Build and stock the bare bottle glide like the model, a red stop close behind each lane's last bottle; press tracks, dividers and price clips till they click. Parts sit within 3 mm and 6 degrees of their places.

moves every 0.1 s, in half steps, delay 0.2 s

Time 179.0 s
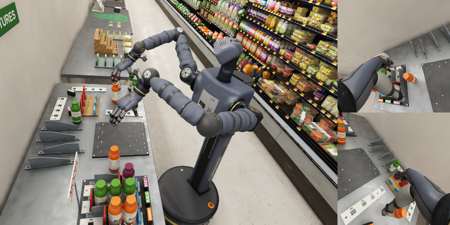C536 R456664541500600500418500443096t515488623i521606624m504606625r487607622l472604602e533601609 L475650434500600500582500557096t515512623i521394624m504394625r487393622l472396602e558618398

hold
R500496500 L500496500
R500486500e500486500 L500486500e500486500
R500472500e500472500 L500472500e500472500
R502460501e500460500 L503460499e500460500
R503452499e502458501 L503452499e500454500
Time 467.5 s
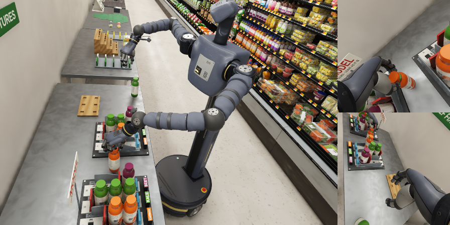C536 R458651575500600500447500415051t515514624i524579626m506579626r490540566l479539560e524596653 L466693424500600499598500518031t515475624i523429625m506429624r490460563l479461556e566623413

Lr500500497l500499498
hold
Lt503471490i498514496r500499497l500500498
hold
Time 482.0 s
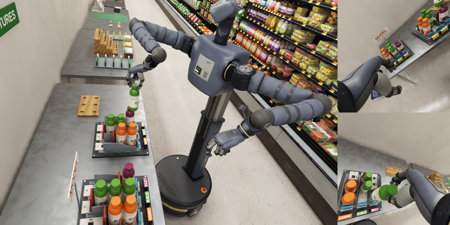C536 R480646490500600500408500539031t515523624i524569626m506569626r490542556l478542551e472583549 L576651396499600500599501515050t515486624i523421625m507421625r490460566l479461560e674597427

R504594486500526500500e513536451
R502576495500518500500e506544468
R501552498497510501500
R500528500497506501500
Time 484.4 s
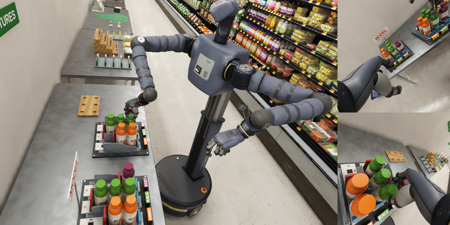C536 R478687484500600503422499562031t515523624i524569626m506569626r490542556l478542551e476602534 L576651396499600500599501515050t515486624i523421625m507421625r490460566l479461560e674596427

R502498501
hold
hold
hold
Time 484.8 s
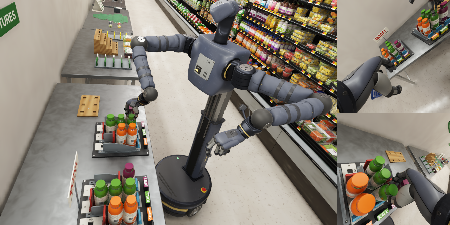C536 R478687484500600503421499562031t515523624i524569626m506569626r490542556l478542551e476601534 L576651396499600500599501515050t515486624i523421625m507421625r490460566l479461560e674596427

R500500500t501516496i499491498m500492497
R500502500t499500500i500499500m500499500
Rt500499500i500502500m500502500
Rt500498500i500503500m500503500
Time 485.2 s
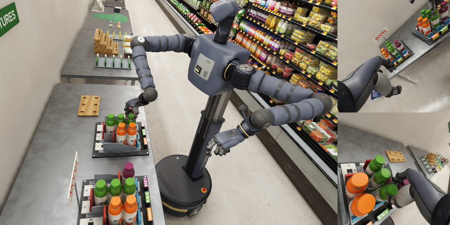C536 R478687484500600503421499562033t515522624i525570626m506569626r490542556l478542551e476602534 L576651396499600500599501515050t515486624i523421625m507421625r490460566l479461560e674596427

Rt501497500i500504500m500504500
Rt501493500i500507500m500508500r500499502l500499501
Ri499507500m500509500r500497503l501497503
R500496500t500496500m500506500r500499506l500499504
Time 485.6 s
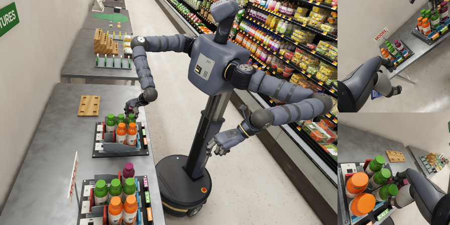C536 R478687484500600503421499562042t515518624i525575626m506574626r490542557l478542551e476602534 L576651396499600500599501515050t515486624i523421625m507421625r490460566l479461560e674596427

R499474502m500502500r500499504l500499503
R501450507500494500500r500499503l500501504
R508432526498482499500r500500502l501499504e486444535
R515420549497472501500t500501500r500500502l501499504e480432559
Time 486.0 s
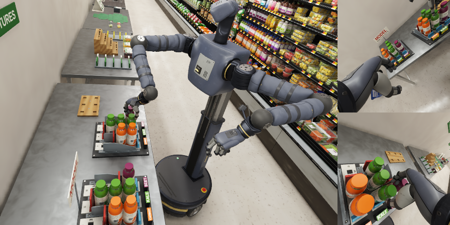C536 R478682485500600503420499560051t515514624i524579626m506580626r490540562l478540555e476598535 L576651396499600500599501515050t515486624i523421625m507421625r490460566l479461560e674596427

R512410560497468501500r500500502e482424573
R508408561498470499500r500500502
R508416561499476497500
R511430558500478500500r500501501
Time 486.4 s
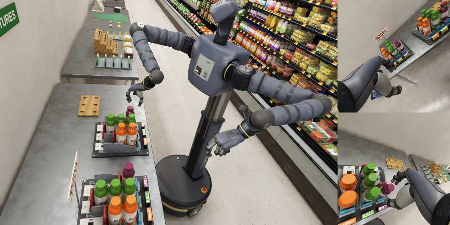C536 R480664496499600500409499542051t515514624i524579626m506580626r490539565l479539559e472583550 L576651396499600500599501515050t515486624i523421625m507421625r490460566l479461560e674597427

R509456543500482500500r500501501
R505478522500486500500
R501492507
hold
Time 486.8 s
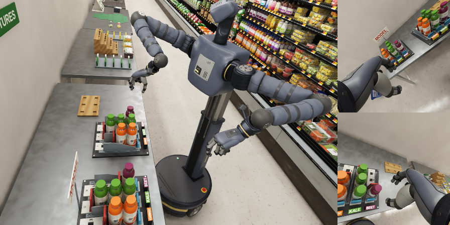C536 R482653505500600500404500529051t515514624i524579626m506580626r490540566l479539559e471576563 L576651396499600500599501515050t515486624i523421625m507421625r490460566l479461560e674597427

hold
R500502500
R500502500t500496500i500504500m500503500
R501512492500506500500t500495500i500505500m500504500
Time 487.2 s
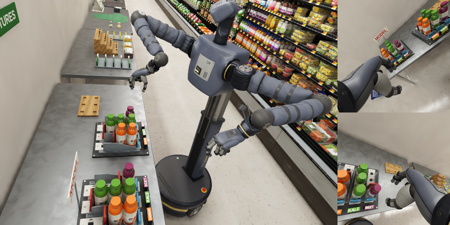C536 R482653505500600500404500528051t515514624i524579626m506580626r490540566l479539559e471576563 L576651396499600500599501515050t515486624i523421625m507421625r490460566l479461560e674597427

R500526480500514500500
R497548463501520498500
R492564450501524498500e504540432
R486572443500528500500
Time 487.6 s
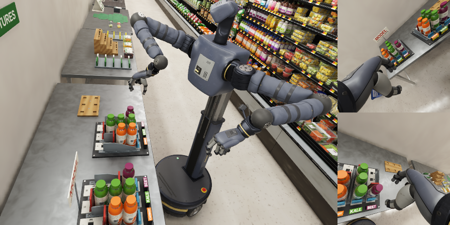C536 R482659501500600500407500537059t515510624i524584626m506584626r490540566l479539559e471580557 L576651397499600500599501515050t515486624i523421625m507421625r490460566l479461560e674597427

R482568442499530502500
R484560447498526499500
R490550454498520499500
R493538471500514500500
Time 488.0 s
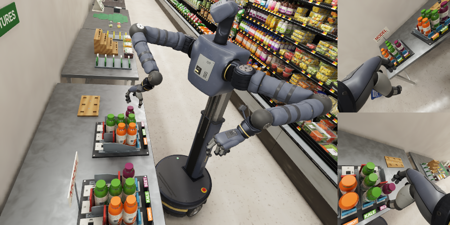C536 R479673489501600500416500555059t515510624i524584626m506584626r490540566l479539559e473591542 L576651396499600500599501515050t515486624i523421625m507421625r490460566l479461560e674597427

R498528486499510502500
R500516496
R500508500498502499500
hold
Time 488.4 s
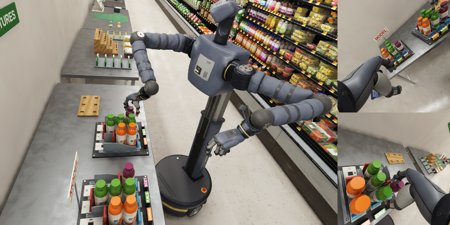C536 R478680485500600500421500561060t515510624i524584626m506584626r490540566l479539559e475597537 L576651396499600500599501515050t515486624i523421625m507421625r490460566l479461560e674597427

hold
hold
R501518498501502503500t500505500i500497500m500495500
R501538498t500513500i500490500m500487500e506520487
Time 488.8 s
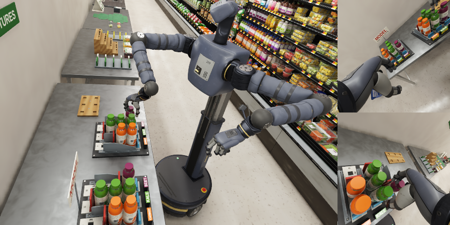C536 R478680485501600500421501562060t515510624i524584626m506584626r490540566l479539559e475597537 L576651396499600500599501515050t515486624i523421625m507421625r490460566l479461560e674597427

R500540500i500490500e505520489
R499528502t500511500i500488500m500487500e502514495
R499516502t500509500m500494500
Rt500498499i500493499m500499499
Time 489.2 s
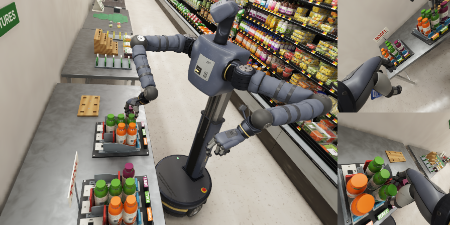C536 R478687484500600500422500562036t515522625i524573626m506571626r490540566l479539559e476601535 L576651396499600500599501515050t515486624i523421625m507421625r490460566l479461560e674597427

Rt500505499m500495498
Rt501518495i499491497m499490496r500500498l500501498
Rt503530491i498487496m499486495r500500497l501500497
Rt503532490i498485496m499485495l501500497
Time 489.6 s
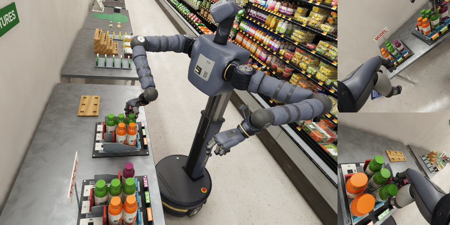C536 R478688485500600500422500562033t515521624i524569625m506569625r490540566l479539559e476602534 L576651396499600500599501515050t515486624i523421625m507421625r490460566l479461560e674597427

Rm500484494r500500497l501500497
Rr500500497
Rl500500498
Rr500500497l500500498
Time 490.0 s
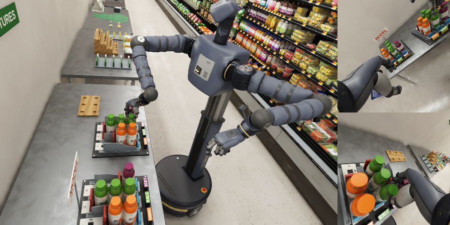C536 R478688485500600500422499562032t515523624i524569625m506569625r491540561l479539555e476602534 L576651396499600500599501515050t515486624i523421625m507421625r490460566l479461560e674597427

hold
Rr500501497l500501498
hold
R500498500
R500496500t504531490r499501499l500501499
R500494500t504527491i498486496m500485494r499501499
R500492500t503521494i498489497m500488496l500501499
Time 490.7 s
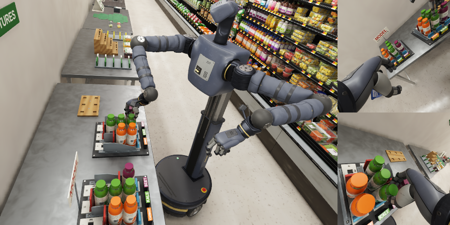C536 R478687485500600500422500562032t515523624i524569625m506569625r491541557l479540552e476601535 L576651396499600500599501515050t515486624i523421625m507421625r490460566l479461560e674597427

R500492500t503525493i498488497m500487496r500501499
R500494500t503528491i498486496m499486495
Rt503531490i498484496m499484494r500501499
hold
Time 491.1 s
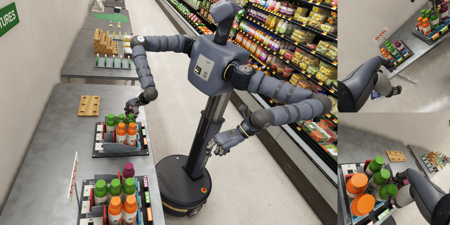C536 R478687484500600500422500562032t516523624i524570626m506569626r490542556l478542551e476601535 L576651396499600500599501515050t515486624i523421625m507421625r490460566l479461560e674597427

hold
R499496497503500499500
R498496495505500498500
hold
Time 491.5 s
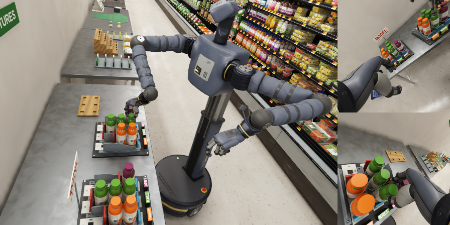C536 R478687484500600501422500562031t516523624i525569626m506569626r490543556l478542551e476601534 L576651396499600500599501515050t515486624i523421625m507421625r490460566l479461560e674597427

R500500500
R500502500
R499504502
hold
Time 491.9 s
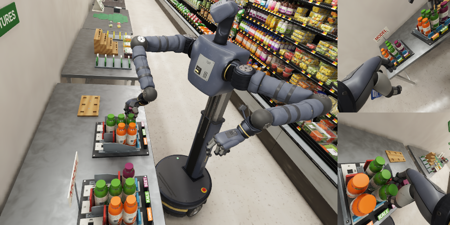C536 R478687484501600503422499562031t516523624i525569626m506569626r490543556l478542551e477602533 L576651396499600500599501515050t515486624i523421625m507421625r490460566l479461560e674597427

hold
Rt502527491i497486495m500486494
Rt502529490i497485495m500485494
Rt501523494i498488497m500488496
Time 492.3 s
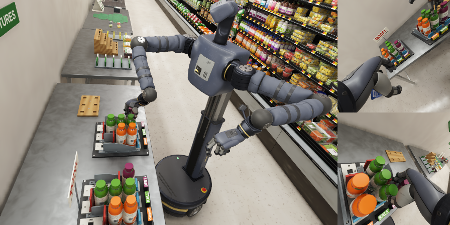C536 R477687484501600503422499562031t516523624i524569626m506569626r490543556l478542551e477602533 L576651396499600500599501515050t515486624i523421625m507421625r490460566l479461560e674597427

Rt500508499i500496500m500496499
R500496500t500499500i501501500m500501500
Rt500498500i500502500m500502500
Rt500497500i500503500m500504500
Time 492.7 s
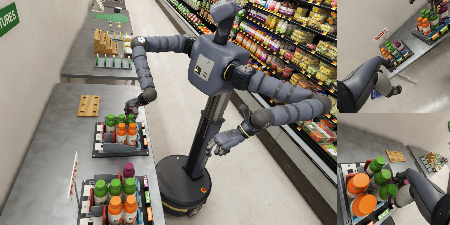C536 R477687484501600503422499562033t515521625i525570626m506569626r490543556l478542551e477602533 L576651396499600500599501515050t515486624i523421625m507421625r490460566l479461560e674597427

Rt500497500i500504500m500504500
Rt500490500i500511500m500511500r500500503l500500503
Rt500490500i499512500m500512500r500499504l500499503
R500498500r500498507l501498506
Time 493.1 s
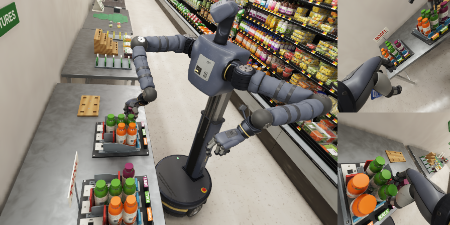C536 R477687484501600503422499562044t515517625i525576626m506575626r490543556l478542552e476602534 L576651396499600500599501515050t515486624i523421625m507421625r490460566l479461560e674597427

R502478501m500504499r500499504
R496458500r500501503l500500503
R470450493r500500502l500500502
R443456485500498500500r500500502e497468512
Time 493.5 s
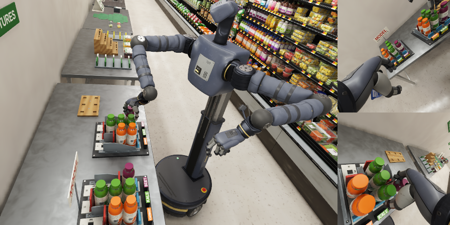C536 R477682484500600503422499562060t515509625i524585626m506584625r490541563l479540557e476599534 L576651396499600500599501515050t515486624i523421625m507421625r490460566l479461560e674597427

R420470484497498501500
R411490484497496501500r500499501l500500501
R417504485r500499501
R430512486497500501500l500499501
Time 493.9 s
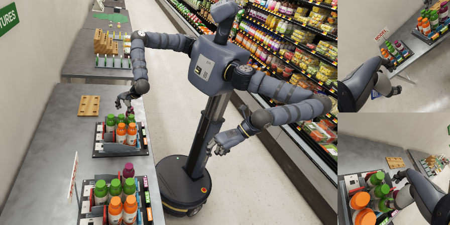C536 R462676480500600502421499561061t515509625i524585626m506585625r490541565l479540559e475595537 L576651396499600500599501515050t515486624i523421625m507421625r490460566l479461560e674598427

R455514488497502501500r500500501
R475514493
R489510495
hold
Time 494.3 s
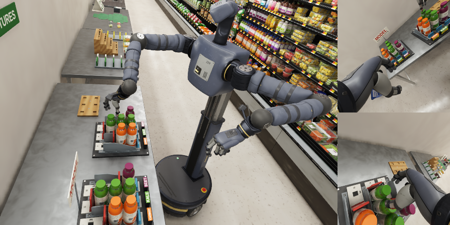C536 R451679478501600501421500561061t515509625i524585626m506585625r490540566l478539560e475599536 L576651396499600500599501515050t515486624i523421625m507421625r490460566l479461560e674598427

R500502500
R499500502500502500500
hold
R500500500
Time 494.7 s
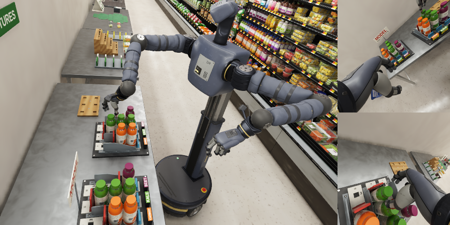C536 R451679478500600501421500562061t515509625i524585626m506585625r490540566l478539560e475600535 L576651396499600500599501515050t515486624i523421625m507421625r490460566l479461560e674598427

R500504500t500504500i500497500m501496500
R500522500t500512500i500489500m501488500e503508493
R499540502499502502500m500488500
R499540502t500511500i500488500m500488500
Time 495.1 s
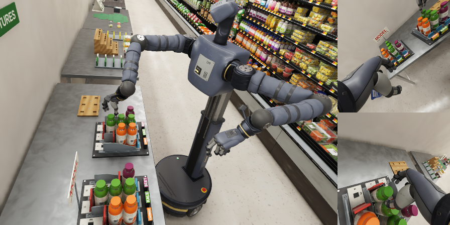C536 R450681478500600501422500562053t515513625i524581626m507580625r490540566l478539560e476601535 L576651396499600500599501515050t515486624i523421625m507421625r490460566l479461560e674597427

R499530502t500510500m500495500
R500516500t500505500i500493500m500495500e499518506
Rt500504499i500496499m500497499e499512502
Rt502516495i499490497m500492497r500500498l501501498
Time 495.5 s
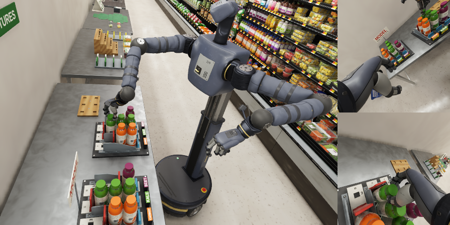C536 R450687478499600500422499563034t515522625i524571626m506570625r490540566l478539560e476605534 L576651396499600500599501515050t515486624i523421625m507421625r490460566l479461560e674597427

Rt503528491i498486496m499487495r500500497
Rt503531490i498485496m499486495l501501497
Rt503531490i498484496m499485495r500500497
Rr500500497l500500498
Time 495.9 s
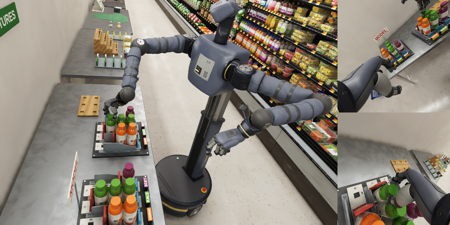C536 R450687478499600500422499563031t515523624i524569625m506569625r490541564l479540558e476605534 L576651396499600500599501515050t515486624i523421625m507421625r490460566l479461560e674597427

Rr500500497l500500498
Ri497484495r500500497l500500498
hold
R502504501r500501497l500501498
hold
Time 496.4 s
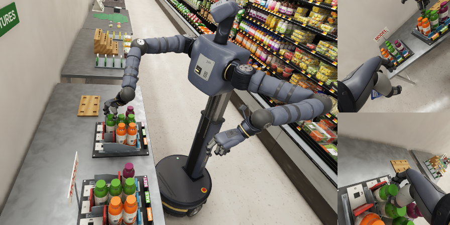C536 R450687478499600500422499563031t515523624i524569625m505569625r490540560l479540554e476605534 L576651396499600500599501515050t515486624i523421625m507421625r490460566l479461560e674597427

hold
R500502500r499501498l500501498
R500498500
R502496501
R502494501t504528491i498486496m501487495r500501499
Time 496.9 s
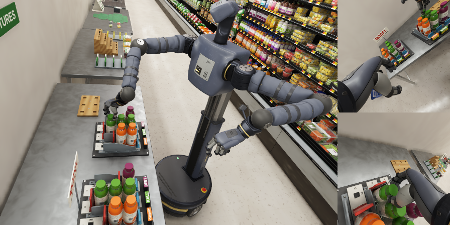C536 R450687478499600500422499563031t515523624i524569625m505569625r490542557l478541552e476605534 L576651396499600500599501515050t515486624i523421625m507421625r490460566l479461560e674597427

R500494500t503522494i498489497m501489496
R500494500t503523493i498488497
Rt503527492i498486496m500487495r500501500
Rt503530490i498484495m499486494
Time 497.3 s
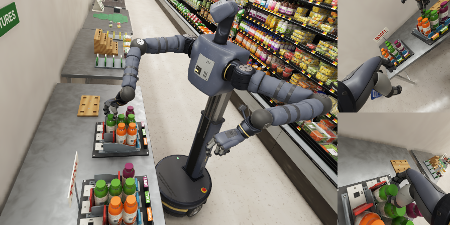C536 R450687478500600500422499563031t515523624i524569626m506569625r490543556l478542551e476605534 L576651396499600500599501515050t515486624i523421625m507421625r490460566l479461560e674597427

Rt503531489i497483495m499485494
hold
hold
R498496505500498500500
